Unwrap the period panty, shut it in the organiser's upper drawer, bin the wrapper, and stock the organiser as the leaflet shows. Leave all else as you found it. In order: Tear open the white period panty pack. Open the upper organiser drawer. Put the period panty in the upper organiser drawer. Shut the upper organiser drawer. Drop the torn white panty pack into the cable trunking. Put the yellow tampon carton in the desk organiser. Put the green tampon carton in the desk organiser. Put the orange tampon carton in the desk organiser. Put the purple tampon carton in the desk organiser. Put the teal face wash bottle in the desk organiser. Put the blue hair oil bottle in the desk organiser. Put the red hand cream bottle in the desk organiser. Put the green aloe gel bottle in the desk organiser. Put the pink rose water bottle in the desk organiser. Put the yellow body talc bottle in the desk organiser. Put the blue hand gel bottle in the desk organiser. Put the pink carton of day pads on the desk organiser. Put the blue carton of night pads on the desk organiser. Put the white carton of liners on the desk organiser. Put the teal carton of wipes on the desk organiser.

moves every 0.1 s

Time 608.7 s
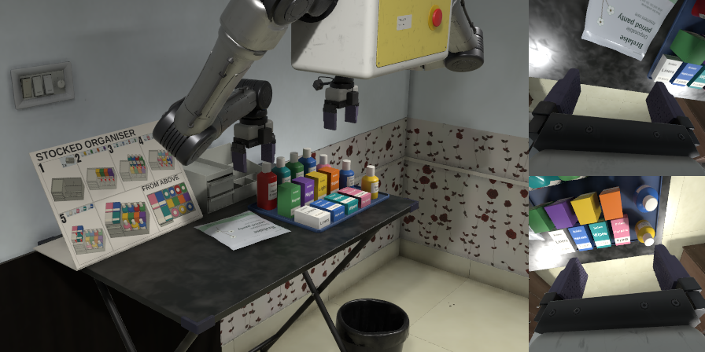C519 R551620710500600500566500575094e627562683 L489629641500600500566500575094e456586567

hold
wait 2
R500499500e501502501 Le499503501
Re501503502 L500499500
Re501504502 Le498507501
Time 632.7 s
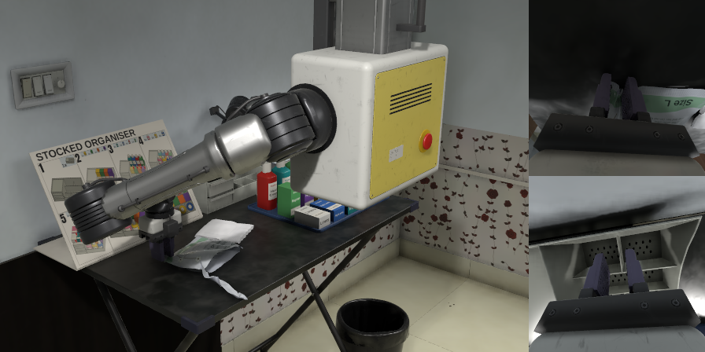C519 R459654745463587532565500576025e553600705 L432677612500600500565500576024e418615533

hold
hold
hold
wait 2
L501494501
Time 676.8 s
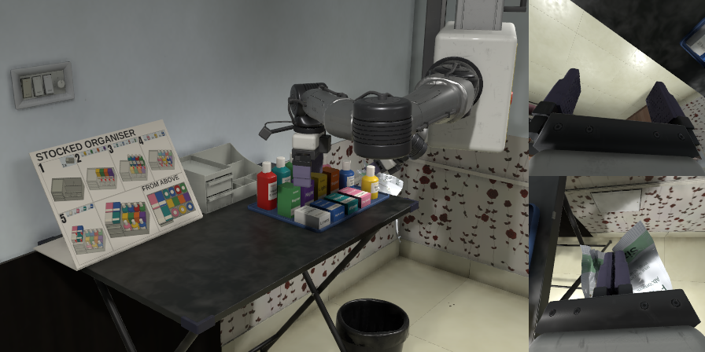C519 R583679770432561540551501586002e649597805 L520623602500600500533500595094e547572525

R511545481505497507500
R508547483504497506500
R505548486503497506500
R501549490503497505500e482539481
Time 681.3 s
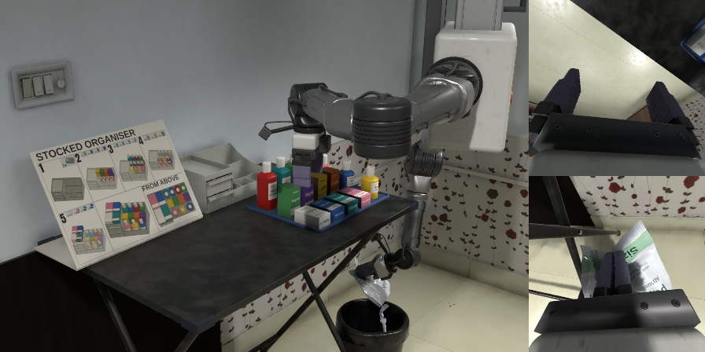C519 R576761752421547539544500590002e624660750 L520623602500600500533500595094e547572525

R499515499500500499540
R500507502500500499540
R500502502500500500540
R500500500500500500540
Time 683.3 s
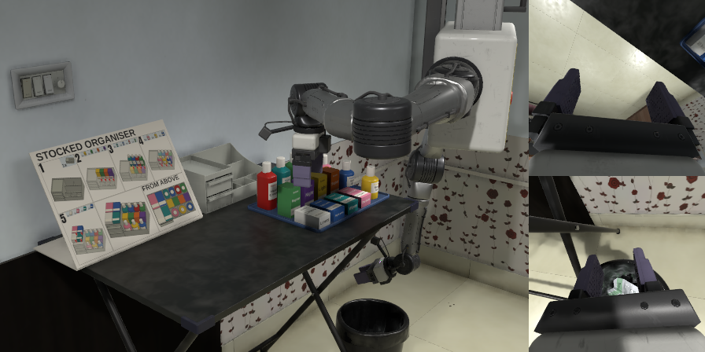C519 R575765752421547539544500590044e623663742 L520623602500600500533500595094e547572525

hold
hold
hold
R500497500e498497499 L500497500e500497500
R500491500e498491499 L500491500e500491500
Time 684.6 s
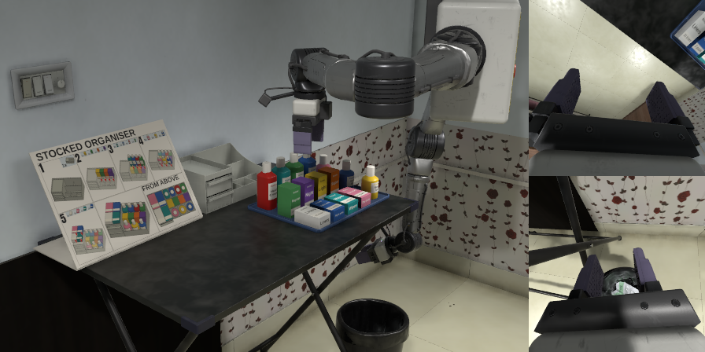C519 R575745752421547539544500590044e623644746 L520603602500600500533500595094e547555525

R500481500e500481497 L500481500e500480500
R500481500e500480498 L500481500e500480500
R500481499e500480499 L500481500e500480500
R500482500e500482496 L500482500e500481500
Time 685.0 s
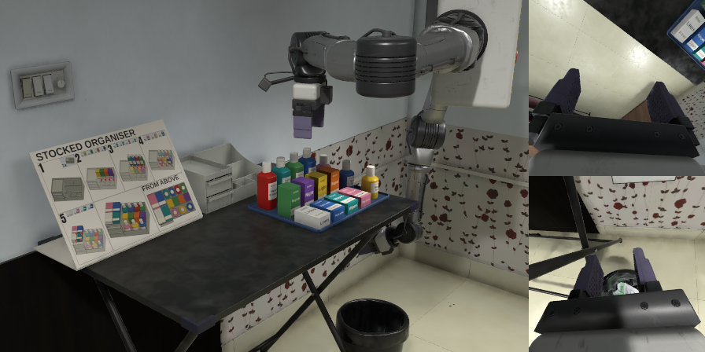C519 R575738752421547539544500590044e623636745 L520596602500600500533500595094e547546525

R500487501e500485485 L500487500e500482500
R500494500e500493487 L500494500
hold
hold
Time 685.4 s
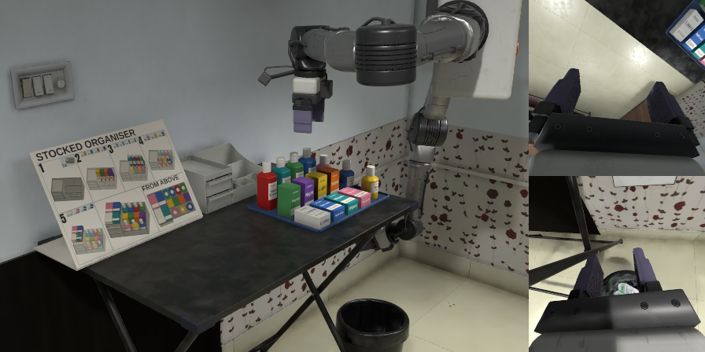C519 R575734752421547539544500590044e622632741 L520592602500600500533500595094e547541525

hold
hold
R504495503499500499500
R508488508499500497500
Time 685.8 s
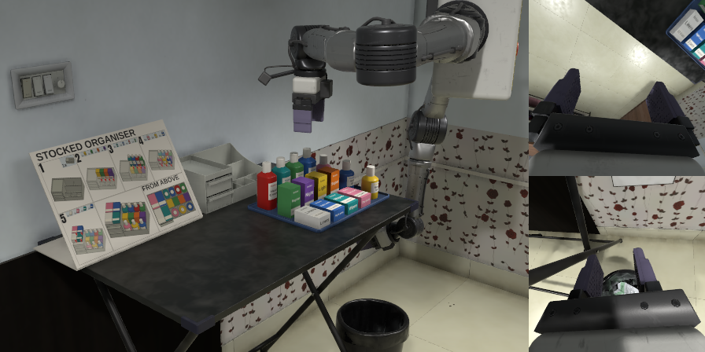C519 R576734752421548539544500590044e623631744 L520592602500600500533500595094e547541525

R512479517498500495500
R515472520497500493500
R516465519496500491500e509463562
R515458516494500489500e508456561
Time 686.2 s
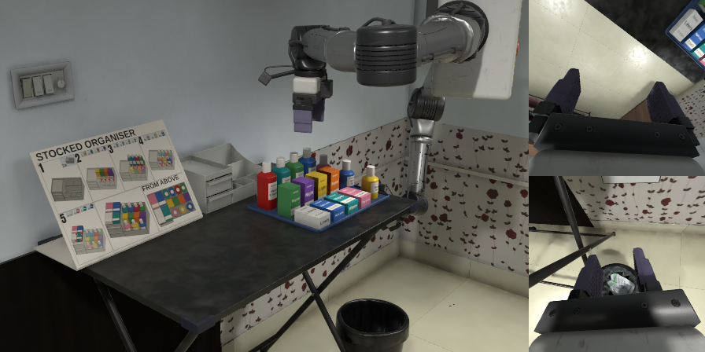C519 R583720760428559536545500589044e627619769 L521592602500600500533500595094e547541525

R511453514493500487500e509451557
R508451512493499485500e509449551
R506452508492499484500e507448543
R504452505492498483500e506449536
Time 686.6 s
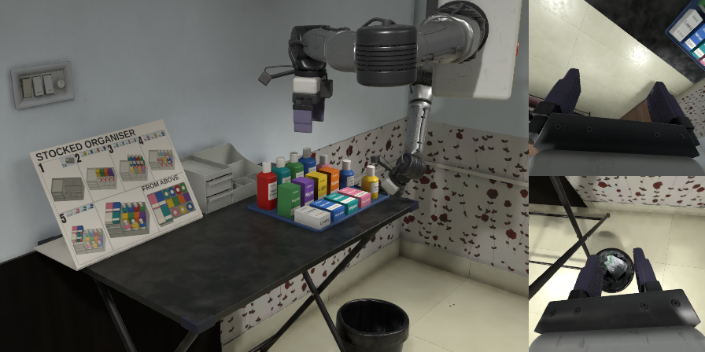C519 R587698765444578528544499590044e631597791 L521592602500600500533500595094e547541525

R502453503492498483500e505451530
R501454502492497483500e504453524
R502455501492497483500e504455520
R502455501492497483500e505457516
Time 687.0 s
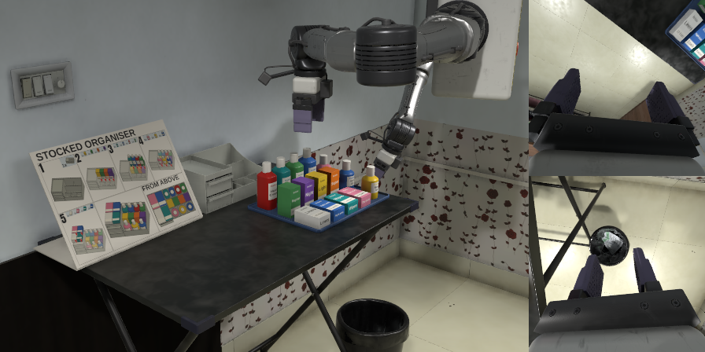C519 R588678766465592516540499592044e633576802 L520592602500600500533500595094e547541525

R501455501493497483500e506460513
R501456501493498483520e511467509
R501457501493498483500
R502458501493497482500
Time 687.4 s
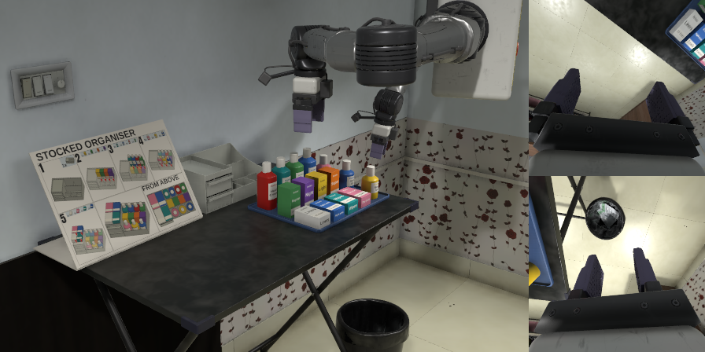C519 R589658766489599505537499593046e638561807 L521592602500600500533500595094e547541525

R502458501494497482500
R501458501494498482500
R502460500494498483500
R501462501494498484500
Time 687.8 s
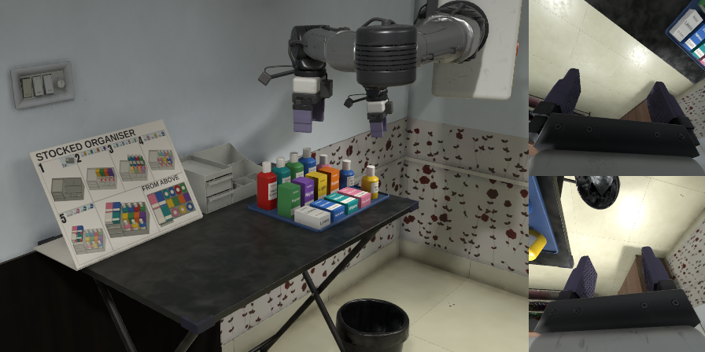C519 R590641766514599496533499594064e640553808 L520592602500600500533500595094e547541525

R501469501495498487500
R500479501497499490500
R500489500498500494500
hold
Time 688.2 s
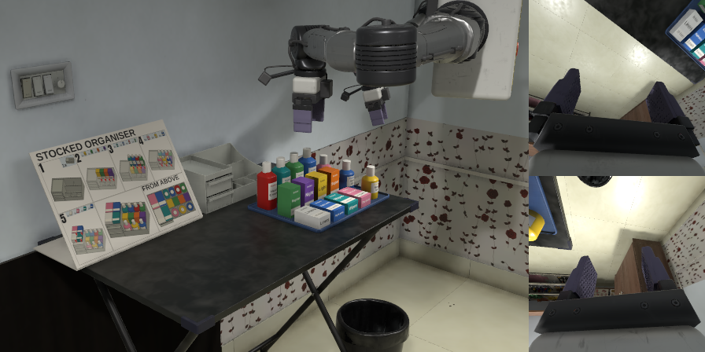C519 R590632766526596491532500595064e639550808 L520592602500600500533500595094e547541525

R500500501
hold
hold
R500500500 B501504500
B504511500
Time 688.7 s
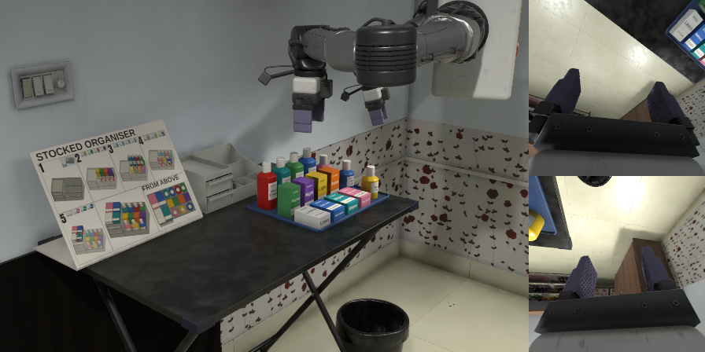C519 R590632766526596491532500595064e639550808 L520592602500600500533500595094e547541524

B509520500
B512529500
B515537500
B519544500
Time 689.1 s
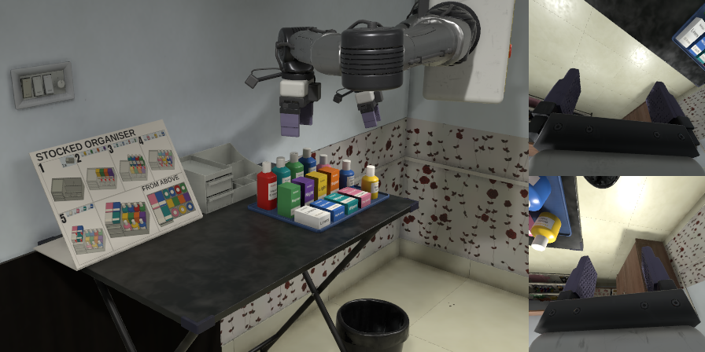C519 R581632757526596491532500595064e631550798 L512592592500600500533500595094e538541515

B521551500
B523556501
B525559501
B525561500
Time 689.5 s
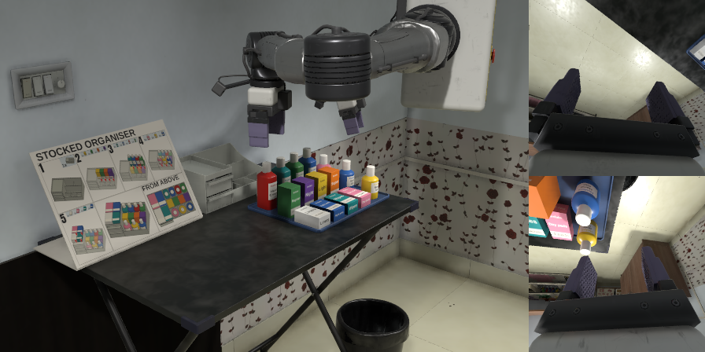C519 R564632737526596491532500595064e613550779 L495592572500600500532500595094e521541495

B526562500
L500500499 B526561500
B524559500
B523556500
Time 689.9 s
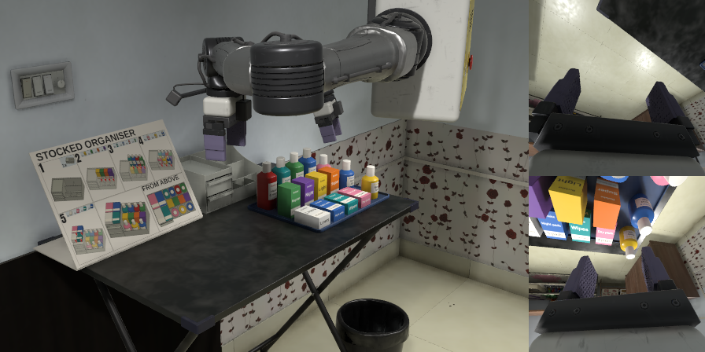C519 R544632715526596491532500595064e594550757 L475592550500600500532500595094e502541473

B521550500
B519544500
B516537501
B512529501
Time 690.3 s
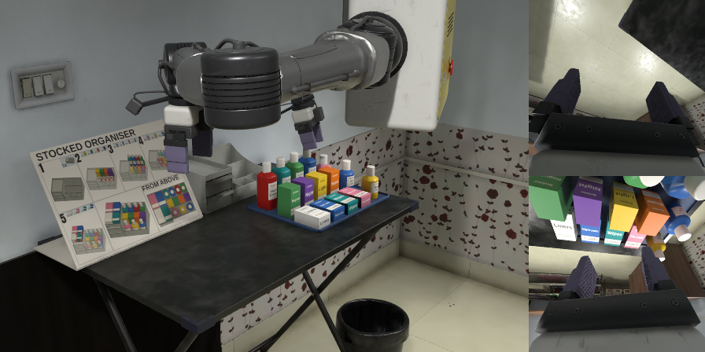C519 R531632700526596491531500595064e579550741 L462592535500600500532500595094e488541457

B508520500
B504511500
hold
hold
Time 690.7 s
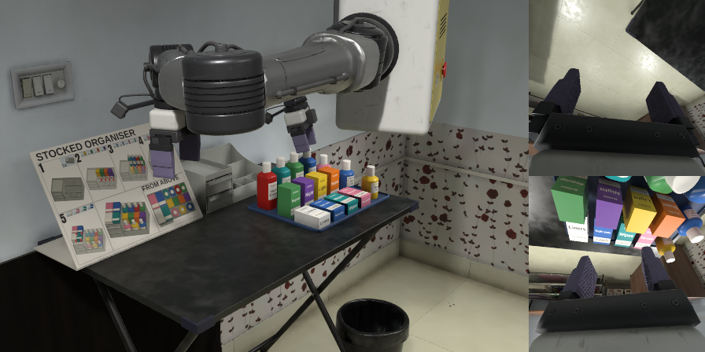C519 R525633693526596491531500595064e575550736 L457592529500600500532500595094e484541452

hold
hold
hold
R501501501500497501500
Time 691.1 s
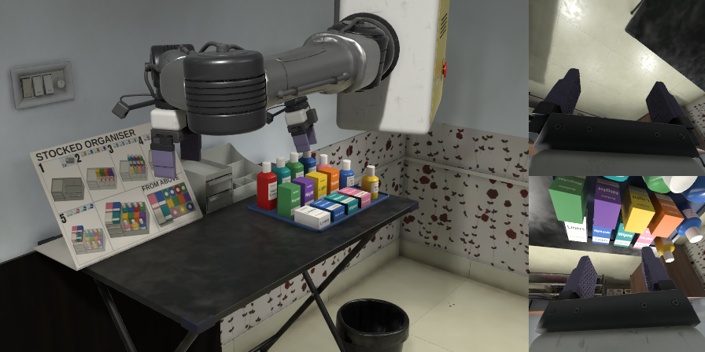C519 R526632694526596491531500595064e575550736 L457592529500600500532500595094e484541452

R501503502500494501500
R502505503499490502500
R503507504499486504500
R504508505499484504500
